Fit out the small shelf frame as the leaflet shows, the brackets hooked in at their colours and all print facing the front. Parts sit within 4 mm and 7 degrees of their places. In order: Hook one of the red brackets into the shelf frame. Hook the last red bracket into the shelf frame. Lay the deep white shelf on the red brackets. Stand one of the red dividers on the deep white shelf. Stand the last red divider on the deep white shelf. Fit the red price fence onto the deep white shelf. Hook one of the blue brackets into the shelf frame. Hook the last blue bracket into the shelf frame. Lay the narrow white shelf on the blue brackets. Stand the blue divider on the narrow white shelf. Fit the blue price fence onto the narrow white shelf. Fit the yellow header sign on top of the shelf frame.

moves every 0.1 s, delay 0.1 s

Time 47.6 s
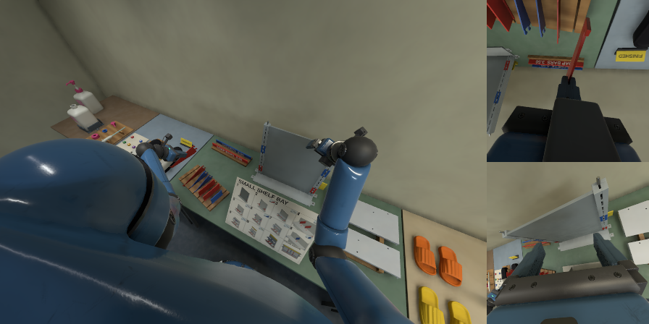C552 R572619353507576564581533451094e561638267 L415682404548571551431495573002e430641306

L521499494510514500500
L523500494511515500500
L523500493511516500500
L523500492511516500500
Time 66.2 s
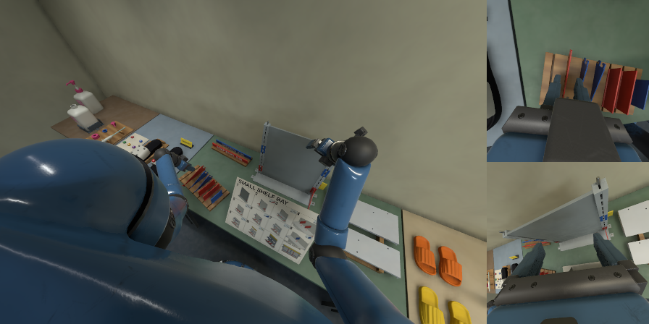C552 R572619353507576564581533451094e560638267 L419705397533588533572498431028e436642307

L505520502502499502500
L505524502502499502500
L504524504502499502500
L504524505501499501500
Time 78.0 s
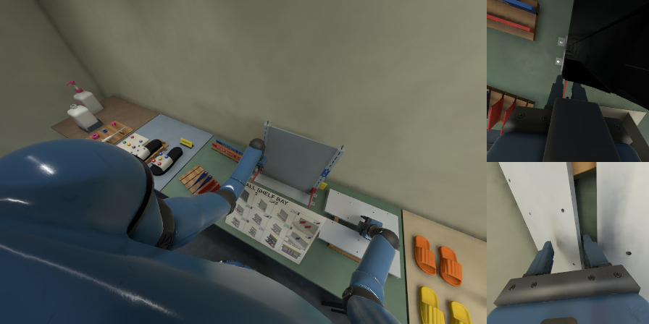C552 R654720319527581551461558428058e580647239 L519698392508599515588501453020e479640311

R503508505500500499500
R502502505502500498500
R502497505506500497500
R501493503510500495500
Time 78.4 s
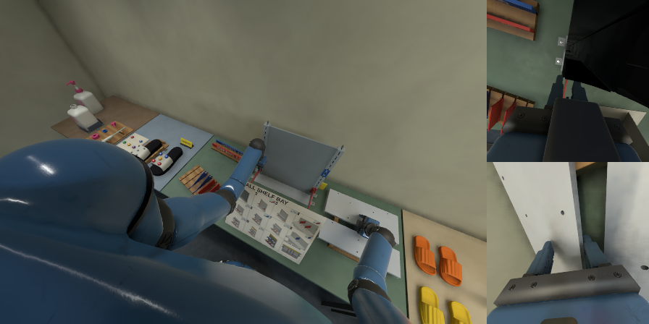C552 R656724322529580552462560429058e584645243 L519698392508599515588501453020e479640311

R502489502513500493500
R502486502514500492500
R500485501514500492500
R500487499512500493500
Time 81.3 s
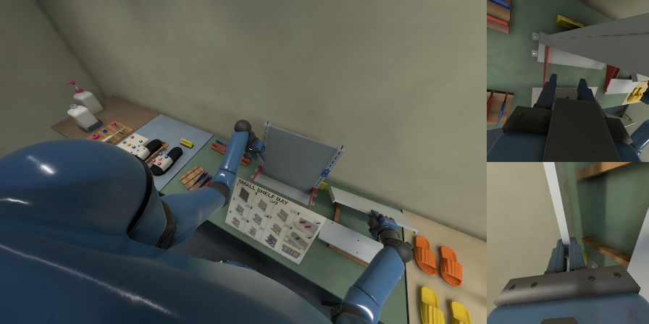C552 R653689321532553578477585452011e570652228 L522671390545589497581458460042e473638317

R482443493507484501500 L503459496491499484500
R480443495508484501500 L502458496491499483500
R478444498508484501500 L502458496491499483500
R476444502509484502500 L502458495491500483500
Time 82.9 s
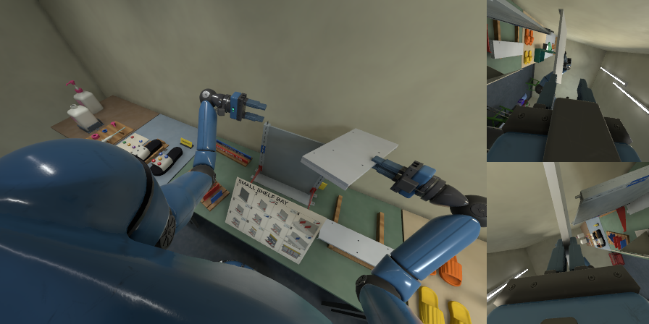C552 R604605335440517578500598479011e589642245 L518592381594505467507400505042e460628330

R458476528505483503500 L497483498497501495500
R458478528504484503500 L498492499499501497500
R458479529504484502500 L499498499
R458480529504484502500
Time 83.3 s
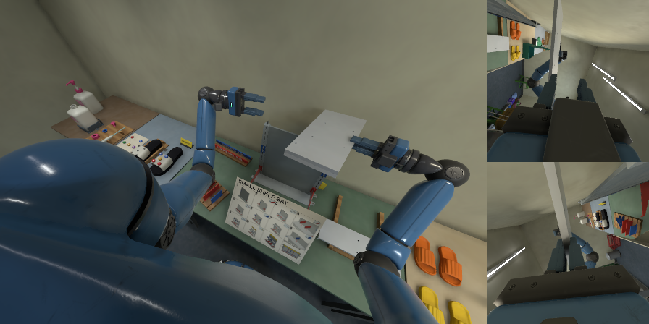C552 R585595348421511561502599485011e589634259 L517586380594497465500400509042e459627331

R459480527503484502500
R462482524503486502500
R468484520503488502500
R478488514502492502500
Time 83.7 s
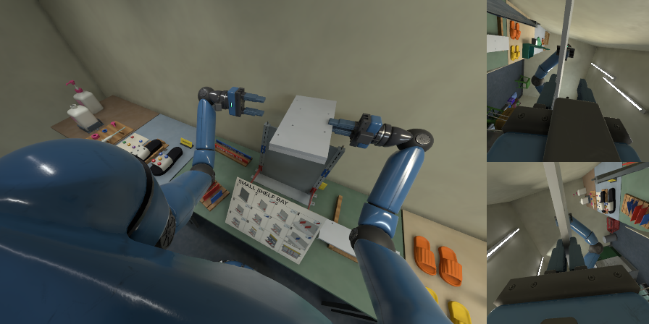C552 R568588360409507541503599489011e587624274 L517586380594497465500400509042e460627331

R487492508501496502500
hold
R499498499501499501500
hold
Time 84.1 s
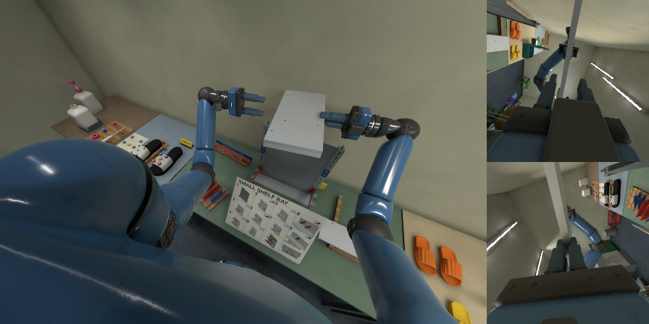C552 R562585363406506535502600491011e585619280 L517586380594497465500400509042e459627331

L500499499
hold
R500499500500501502500
hold
hold
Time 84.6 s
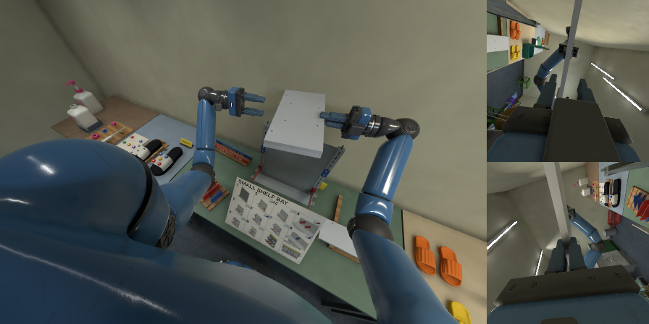C552 R562585363406505535502600491011e585619279 L517586380594497465500400509042e460627331

R500498498501499501500
hold
hold
hold
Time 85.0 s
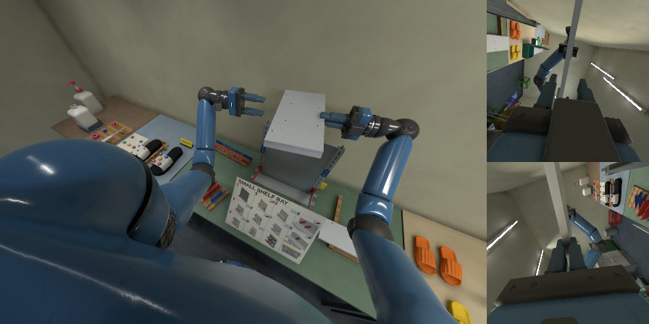C552 R563585363406505534502600491011e585619279 L517586380594497465500400509042e459627331

hold
R499498499
L500499498
hold
R500498499
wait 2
L507500495500499499500
L515501490
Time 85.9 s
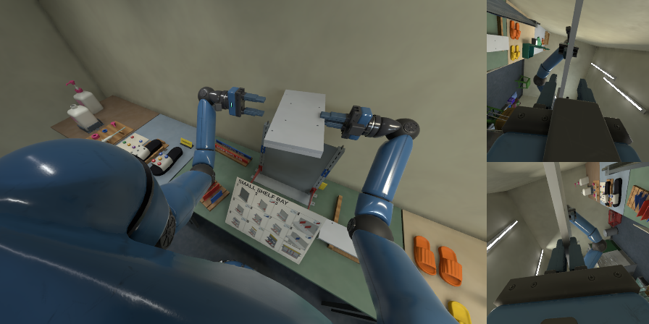C552 R562585363406505534502600491011e585619280 L517586380594497465500400509042e460628331

L520501488500499499500
L521500489500499498500
L520500490
L517499492
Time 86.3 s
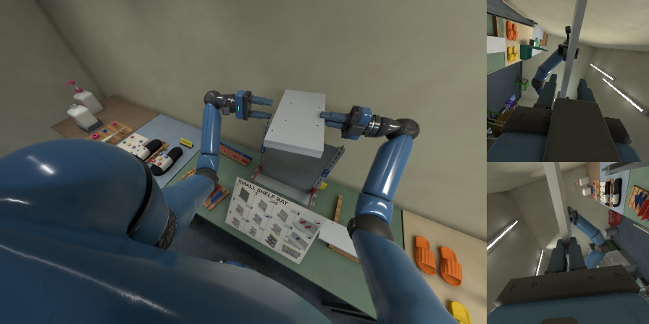C552 R562585363406505534502600491011e585619280 L525587376594495467498400509042e463631327

L513499494
L510499496
hold
hold
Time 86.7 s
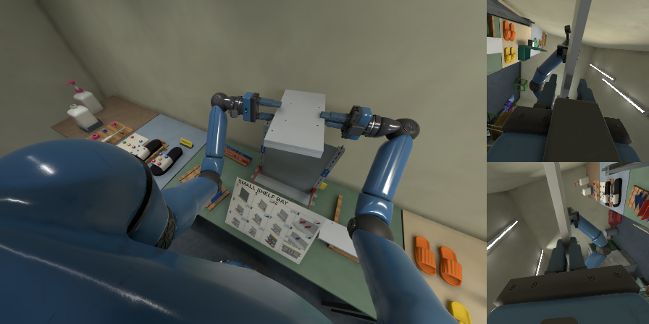C552 R562585363406505534502600491011e585619280 L532587373594494467497400509042e466632326

hold
L500500499500500500460
L500500499500500500460
L500499499500500500460
hold
L499499499500500500461
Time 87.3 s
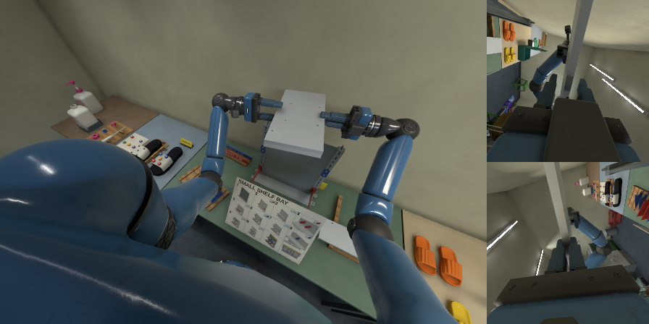C552 R562585363406505534502600491011e585619280 L532587373594494467497400509031e466632325

hold
hold
hold
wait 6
R500499499500500500528
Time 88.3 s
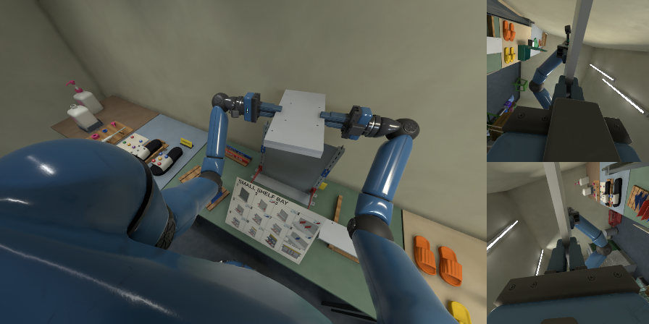C552 R562585363406505534502600491011e585619280 L532587373594495467498400509011e466632325

hold
hold
hold
hold
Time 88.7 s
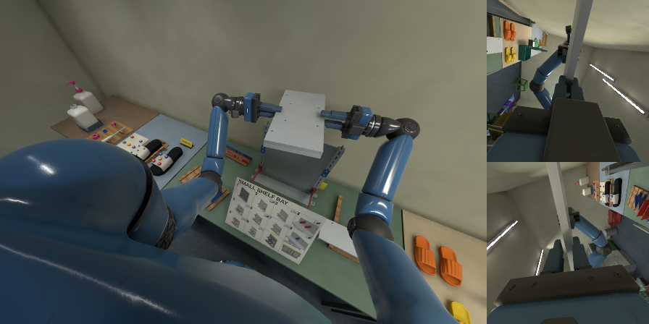C552 R562585363406505534502600491028e585619280 L532587373594495467498400509011e466632325

hold
hold
hold
R508499496
R516499493
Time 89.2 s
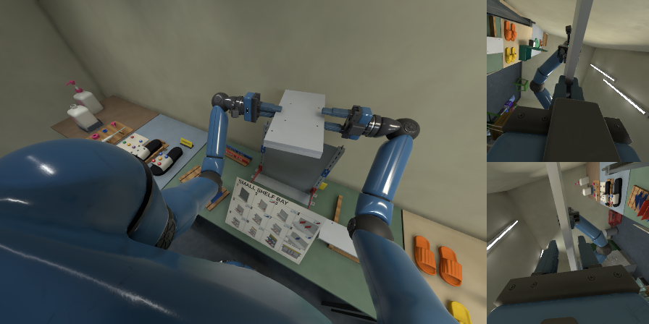C552 R563585363406505534502600491039e585619280 L532587373594495467498400509011e466632326

R522498491
R523498490
R518498492
R510499495
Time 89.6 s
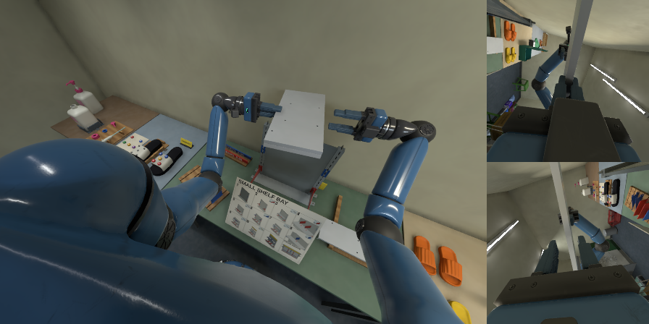C552 R572584360406505535502600491039e590617278 L532587373594495467498400509011e466632326

R505499497
hold
hold
R499500500
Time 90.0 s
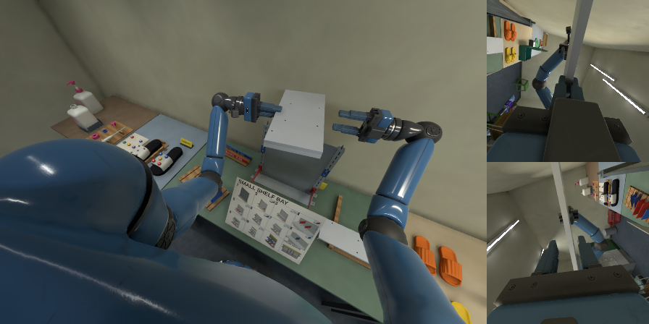C552 R574584359406505534502600491039e591617278 L532587373594495467498400509011e466632326

L500499498
R500499499 L498502489498497502500
R501498498500501500500 L495505478497495506500
L492508466496493509500
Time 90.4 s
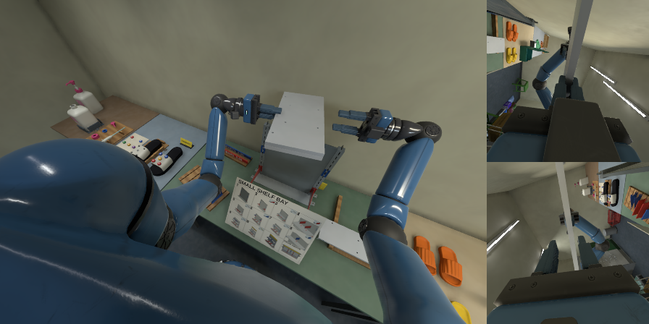C552 R574584359406505534502600491039e591617277 L531588370595498470502401511011e466634323

L490511458495491511500
L489514456495490511500
L490515458495490511500
R500500500 L493517463494491512500
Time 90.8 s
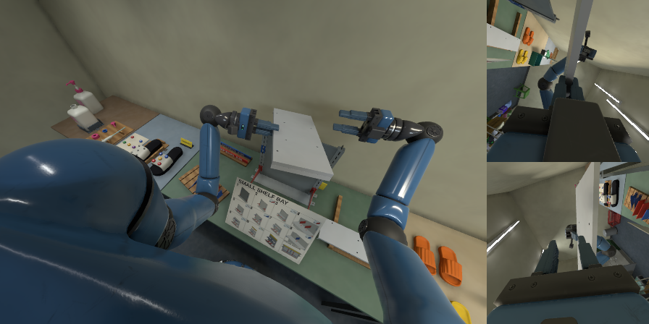C552 R575584359406505535502600491039e592617278 L527595351598517487519404521011e463645307

L496520469494491512500
L499524477495490512500
L502526484496489511500
L506528491496489511500
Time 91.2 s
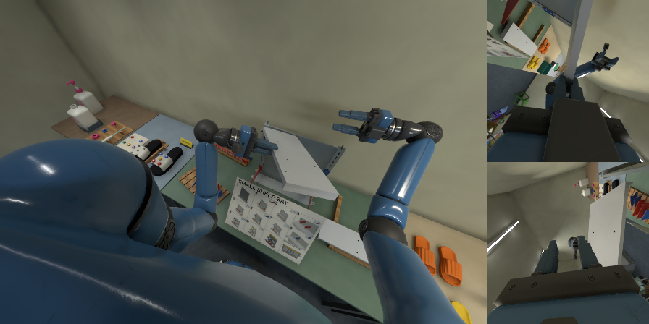C552 R575584359406505535501600491039e591617277 L526604341594534499532411531011e462649298

L508530497496489511500
L510531502496489512500
L511532506496488511500
L513532508497488511500
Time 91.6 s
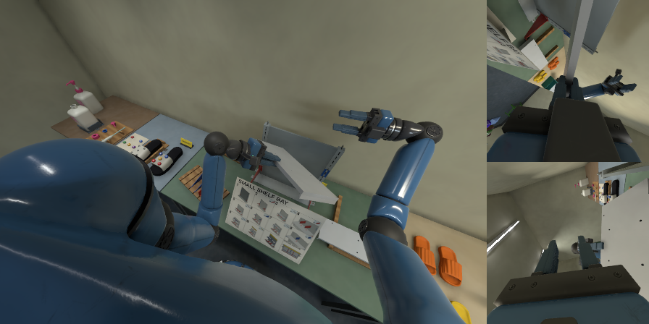C552 R575584359406505535502600491039e592617278 L530618341585552513542420543011e464652289

L513533509497488511500
L514533511497488511500
L514534512497488511500
L515533513497488511500
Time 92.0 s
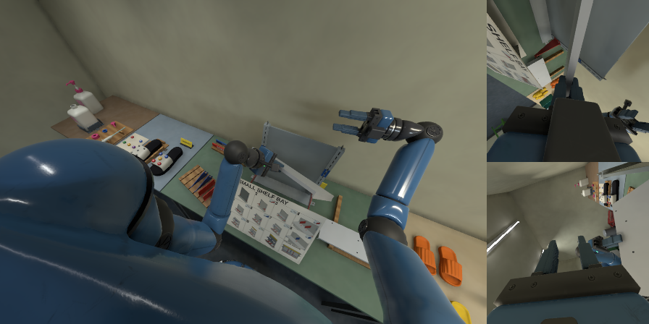C552 R575584359406505535502600491039e591617277 L536633346570567526546431556011e467653284

L515533514498488511500
L516533516498488511500
L516534517498488512500
L518534518499488512500
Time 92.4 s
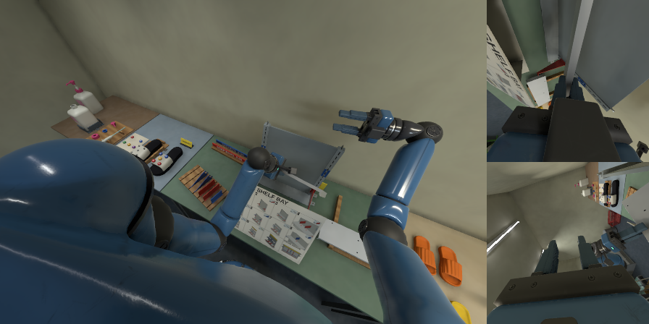C552 R575584359407505535502600491039e591617277 L543651353547581535546444568011e474652285

L518533519499488511500
L517529519499490510500
L515524518500492508500
L511517513501494505500
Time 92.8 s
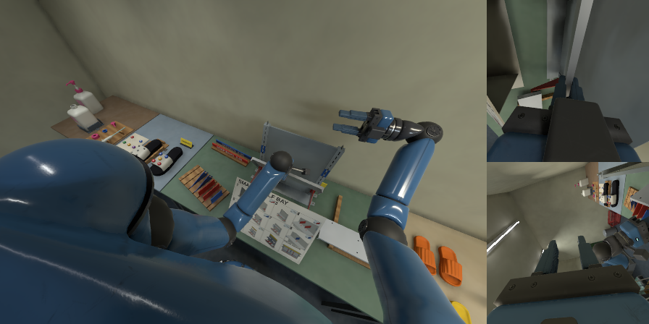C552 R575584359407505535501600491039e591617277 L550664360528587540544451576011e480649288

L506510508500496503500
L503503504500498501500
hold
hold
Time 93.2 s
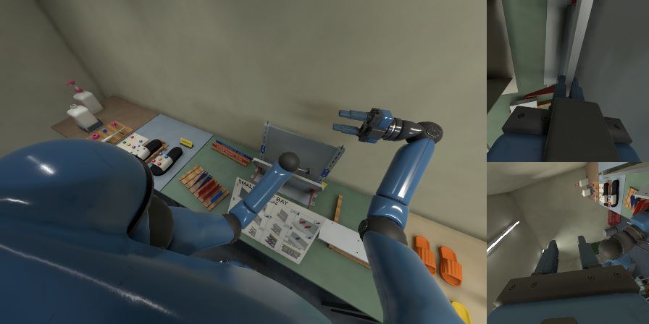C552 R575584359406505535501600491039e591617277 L553668364522588541542453578011e485647290

hold
hold
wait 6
L503501505
L506505509
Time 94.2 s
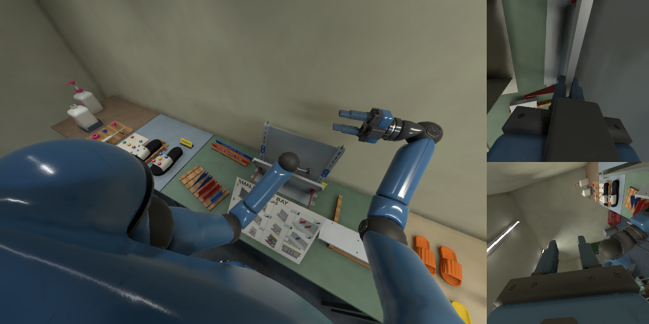C552 R575584359406505535502600491039e591617278 L553668365522588541542453578011e485647291

L505508508501501499500
L504509505
L501509502
L500507501
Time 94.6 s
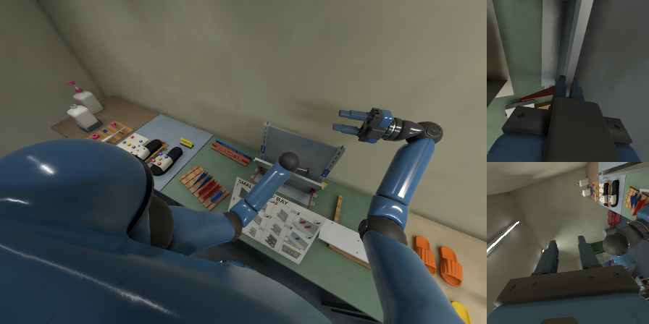C552 R575584359406505535501600491039e591617277 L555672367523588541542453578011e485646292

L500504500
hold
hold
hold
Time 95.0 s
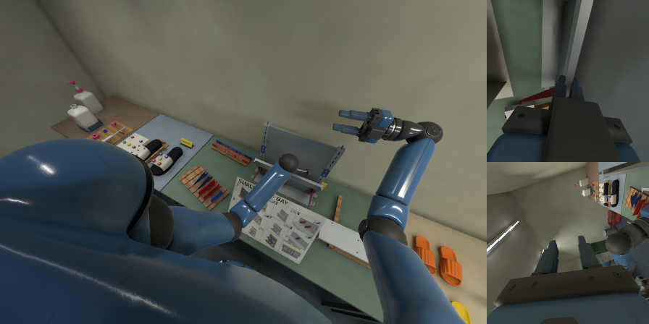C552 R575584359406505535502600491039e592617278 L555674368523588542542452577011e485647292

hold
L500500500500500500540
L500500500500500500540
L500500500500500500540
L500500500500500500540
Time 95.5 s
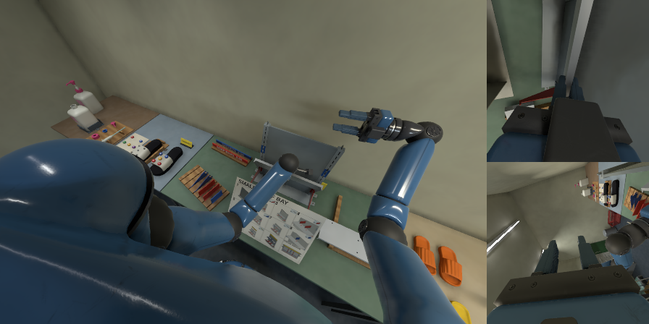C552 R575584359406505535502600491039e592617278 L555674368523588541542453578017e485647292

L500500500500500500540
L500499499500500500540
L500499499500500500538
hold
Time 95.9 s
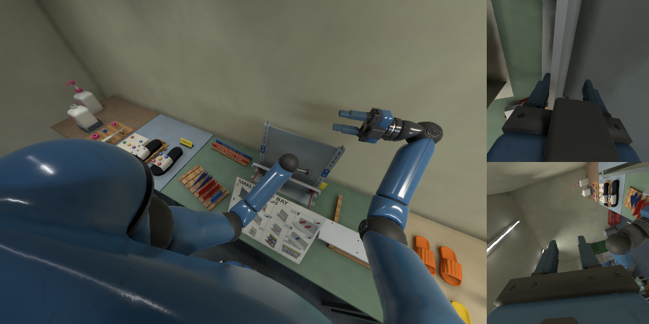C552 R575584359406505535501600491039e591617277 L555674367523588541542453578070e485647292

hold
hold
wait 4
L500500501
hold
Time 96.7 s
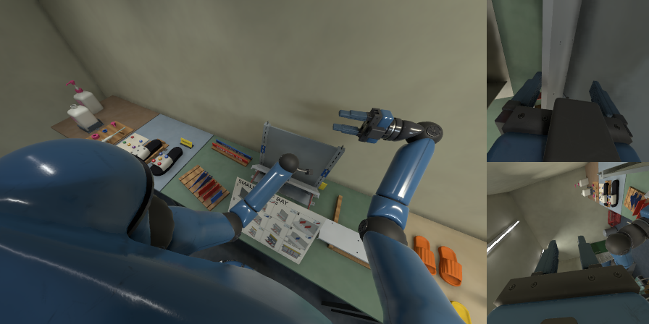C552 R575584359406505535502600491039e591617278 L555674367523588541542453578094e485647292

hold
L500500500
hold
L500501499
L499507497
L497514494499500500500
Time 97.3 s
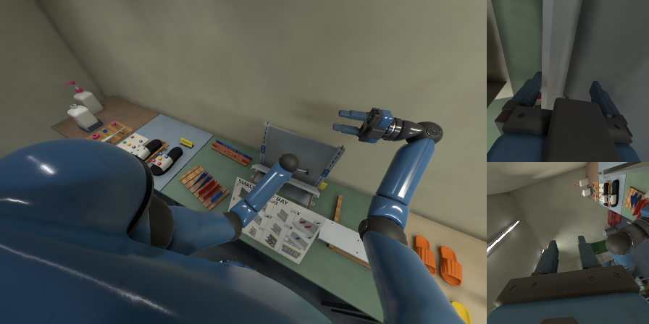C552 R575584359406505535502600491039e592617278 L555675367523588541542453578094e485647291

L496519492498500501500
L496520492
L496520492499500501500
L495520493498500501500
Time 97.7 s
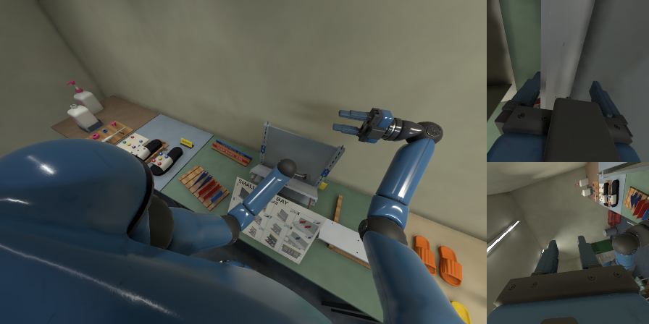C552 R575584359406505535502600491039e592617278 L553683364522589539542455579094e482649289

L496521493498500501500
L496521494499500501500
L497520495499500501500
L497520496498500501500
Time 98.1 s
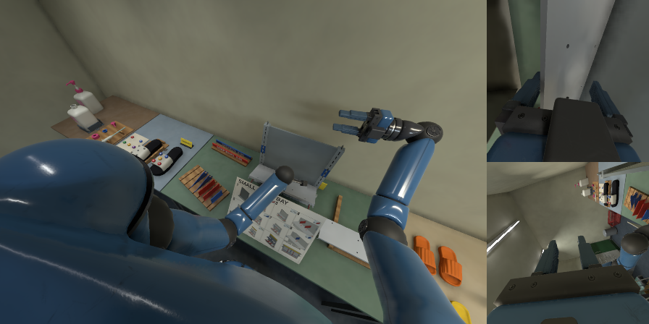C552 R575584359406505535502600491039e591617278 L552691361520591537543458580094e481650287

L499517497
L499515498499500501500
L500513499
L500512500499500500500
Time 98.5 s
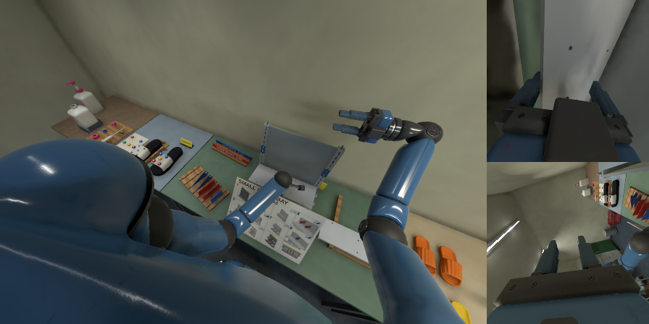C552 R575584359406505535502600491039e592617278 L551700359519592535544460581094e480650286

L500512500499500500500
L500511500499500501500
L498504497
L497494494
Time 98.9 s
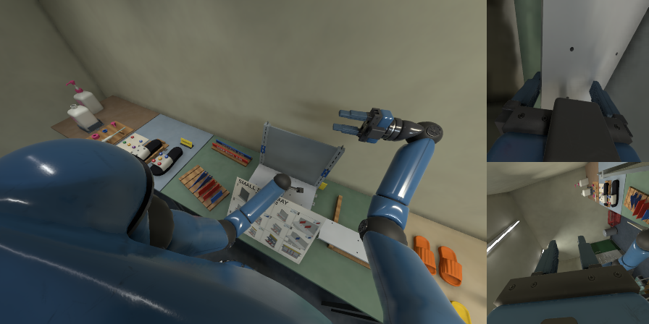C552 R575584359406505535502600491039e591617278 L551705359518592534544462581094e480650286

L497484494
L498477496
L499478499
L499484499
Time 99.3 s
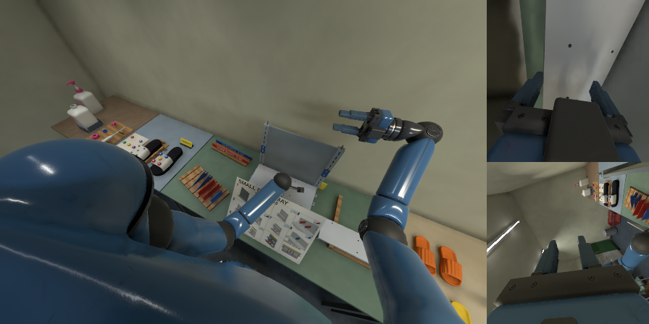C552 R575584359406505535501600491039e591617278 L550699357518592534544462581093e479650285

L500492500
L500498500
hold
hold
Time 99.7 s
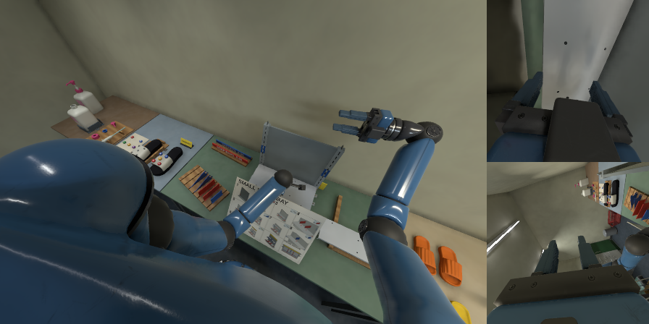C552 R575584359406505535501600491039e591617277 L549695357518592534544462581093e479650285

L491500507498497499460
L480500514496494497460
L470500522495491495460
L462501527494488494500
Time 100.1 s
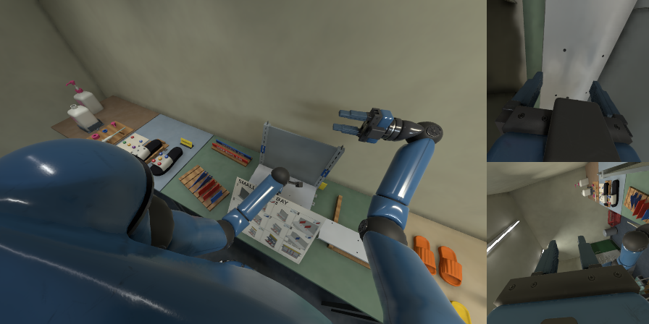C552 R575584359406505535501600491039e591617278 L545695360519593532539463584093e478650286

L457501528493486494500
L456501526494486494460
L456501523494486493460
L454502521494486493500
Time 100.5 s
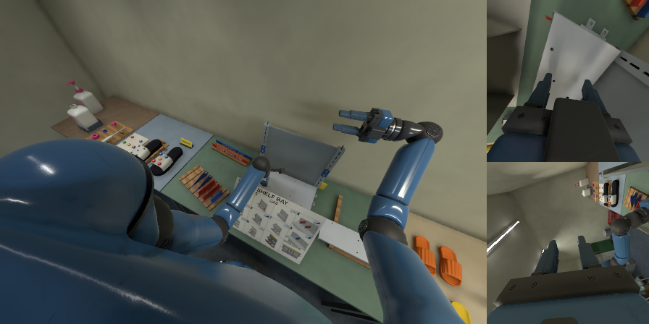C552 R575584359407505535502600491039e592617277 L525695373522594526516470594051e471651290

L453502518495485493500
L452503514495485493500
L450504508496485493500
L449506503496485493500
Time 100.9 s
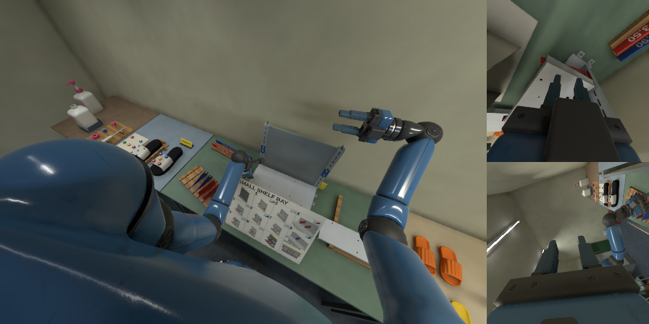C552 R575584359406505535501600491039e591617278 L507696380527593524494477597028e465651291

L450507498496485493500
L450506495497484493500
L450506493497484493500
L451507491497485493500
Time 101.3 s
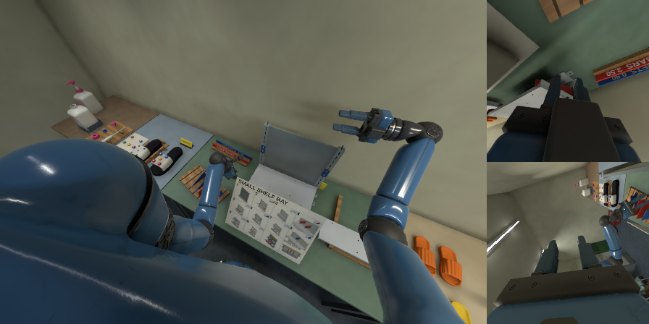C552 R575584359406505535502600491039e592617277 L485699380532591526469484594028e459653285

L451507490497485493500
L451508490497484493500
L451508489497484493500
L452507489498485494500
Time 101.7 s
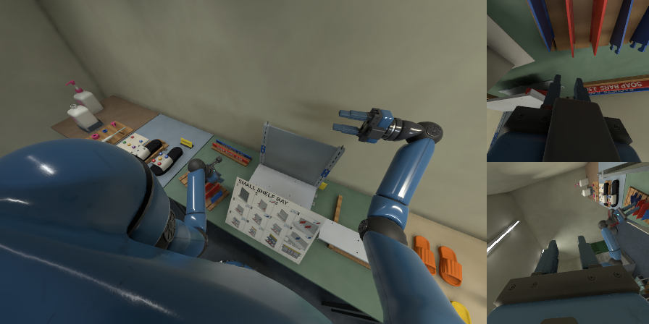C552 R575584359406505535501600491039e591617278 L463702375536589529447494584028e455654279

L458506490498487494500
L465505492498489495500
L475503494499492497500
L485502496499495498500
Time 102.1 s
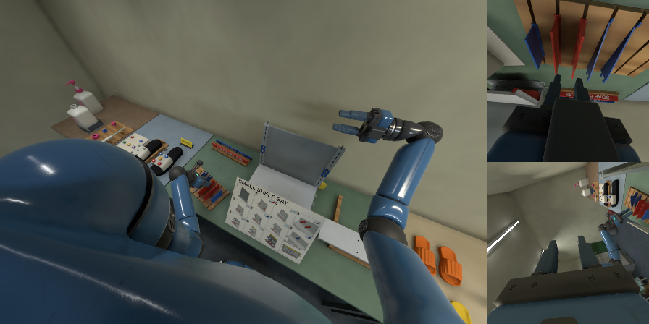C552 R575584359406505535502600491039e592617278 L444705371538586534430502572028e453654277

L493501498
L498500500
hold
hold
hold
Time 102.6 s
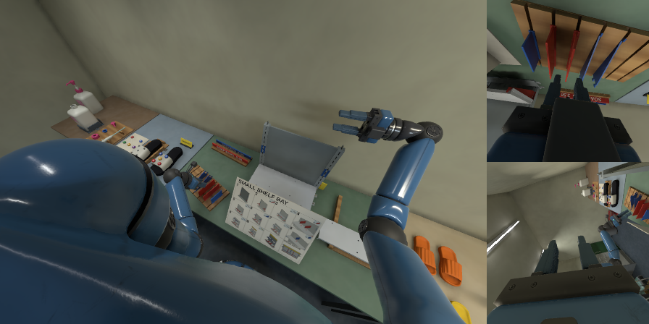C552 R575584359406505535501600491039e591617278 L440706370538586535427504569028e452654277

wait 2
L502509502501499501500
L504519503501499502500
L505524504501499502500
L505524505
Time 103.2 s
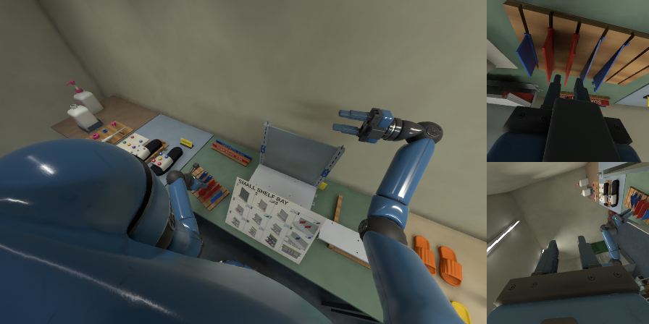C552 R575584359406505535502600491039e591617278 L441711371536586536427502568028e452654277

L505524504
L504523504
L503518504
L502512503
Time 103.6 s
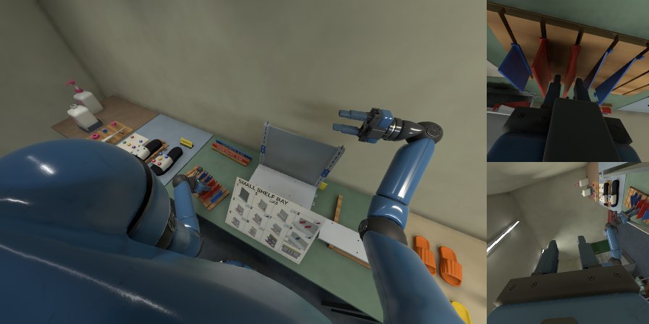C552 R575584359406505535502600491039e591617278 L443722373536586537426501568028e452654279

hold
L501501500
L500500499
hold
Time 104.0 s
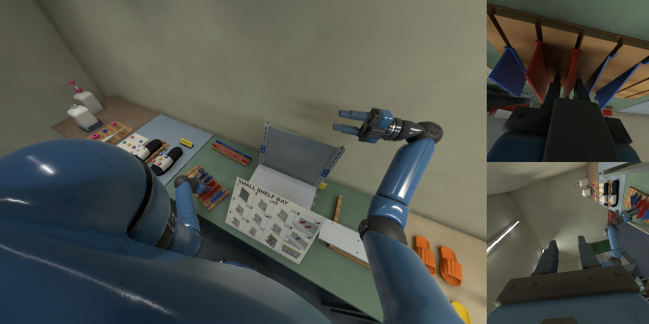C552 R575584359406505535502600491039e591617278 L444724374535586537426501568028e452654280

hold
hold
L500500500500500500472
hold
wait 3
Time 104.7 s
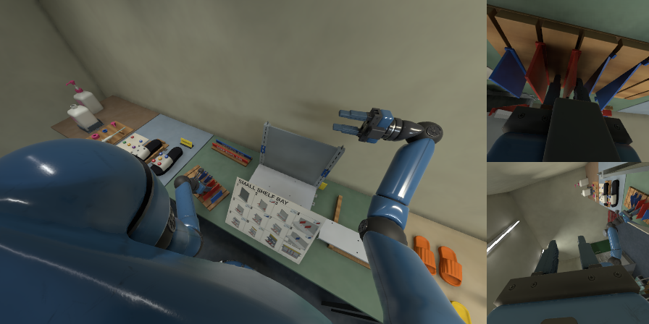C552 R575584359406505535502600491039e591617278 L444724374535586537426501568028e452654280

hold
hold
hold
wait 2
R508496499501501500500 L500488500
